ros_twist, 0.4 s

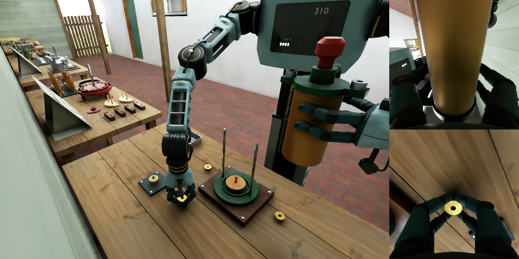R 546 -170 20, 0 0 -100, 71 -70 0, 0, tips 19 -8 129, 19 6 129, -19 11 130, -19 -11 131. L 434 125 382, -17 -99 0, 99 -17 0, 76, tips 19 46 131, 19 -46 131, -19 -46 131, -19 46 131. Base. Camera 871 176 566, -66 -56 -51, -63 78 -4

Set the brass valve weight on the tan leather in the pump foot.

right_twist: {linear: {x: -0.028, y: 0.018, z: 0.162}, angular: {x: 0.00, y: 0.00, z: 0.00}}
right_gripper: {position: 0.000}
right_thumb: {thumb_x: 0.001, thumb_y: 0.003, thumb_z: -0.003}
right_index: {index_x: 0.000, index_y: -0.004, index_z: -0.001}
right_middle: {middle_x: 0.000, middle_y: -0.003, middle_z: -0.004}
right_ring: {ring_x: 0.000, ring_y: 0.005, ring_z: -0.004}
left_twist: {linear: {x: 0.000, y: 0.000, z: 0.000}, angular: {x: 0.00, y: 0.00, z: 0.00}}
left_gripper: {position: 0.061}
left_thumb: {thumb_x: 0.000, thumb_y: 0.000, thumb_z: 0.000}
left_index: {index_x: 0.000, index_y: 0.000, index_z: 0.000}
left_middle: {middle_x: 0.000, middle_y: 0.000, middle_z: 0.000}
left_ring: {ring_x: 0.000, ring_y: 0.000, ring_z: 0.000}
cmd_vel: {linear: {x: 0.000, y: 0.000}, angular: {z: 0.000}}
